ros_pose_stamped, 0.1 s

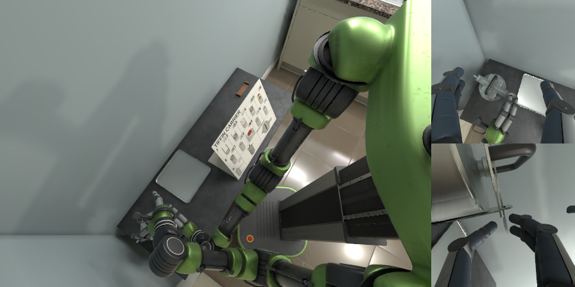R 552 39 983, 78 -62 11, -14 0 99, 20, tips 0 -19 146, 12 18 147, -12 18 147. L 588 73 1152, 65 -16 -74, -24 -97 0, 126, tips 0 75 145, 12 -73 147, -12 -74 146. Base. Camera 316 123 1937, 6 -38 -92, -100 -5 -4
right_pose: {position: {x: 0.5522, y: 0.0389, z: 0.9828}, orientation: {x: 0.614, y: 0.263, z: 0.354, w: 0.655}}
right_gripper: {position: 0.0199}
right_thumb: {thumb_x: 0.0000, thumb_y: -0.0188, thumb_z: 0.1457}
right_index: {index_x: 0.0115, index_y: 0.0182, index_z: 0.1470}
right_middle: {middle_x: -0.0115, middle_y: 0.0182, middle_z: 0.1466}
left_pose: {position: {x: 0.5880, y: 0.0731, z: 1.1518}, orientation: {x: 0.927, y: -0.111, z: 0.356, w: 0.042}}
left_gripper: {position: 0.1261}
left_thumb: {thumb_x: 0.0000, thumb_y: 0.0747, thumb_z: 0.1453}
left_index: {index_x: 0.0115, index_y: -0.0735, index_z: 0.1466}
left_middle: {middle_x: -0.0115, middle_y: -0.0738, middle_z: 0.1465}
base: {forward: 0.0000, left: 0.0000, turn_left: 0.000}

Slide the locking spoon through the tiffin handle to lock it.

right_pose: {position: {x: 0.5218, y: 0.0564, z: 0.9825}, orientation: {x: 0.613, y: 0.263, z: 0.354, w: 0.655}}
right_thumb: {thumb_x: 0.0000, thumb_y: -0.0187, thumb_z: 0.1457}
right_index: {index_x: 0.0115, index_y: 0.0183, index_z: 0.1469}
right_middle: {middle_x: -0.0115, middle_y: 0.0180, middle_z: 0.1473}
left_pose: {position: {x: 0.5880, y: 0.0734, z: 1.1518}, orientation: {x: 0.927, y: -0.111, z: 0.356, w: 0.042}}
left_thumb: {thumb_x: 0.0000, thumb_y: 0.0746, thumb_z: 0.1453}
left_index: {index_x: 0.0115, index_y: -0.0739, index_z: 0.1464}
left_middle: {middle_x: -0.0115, middle_y: -0.0745, middle_z: 0.1468}
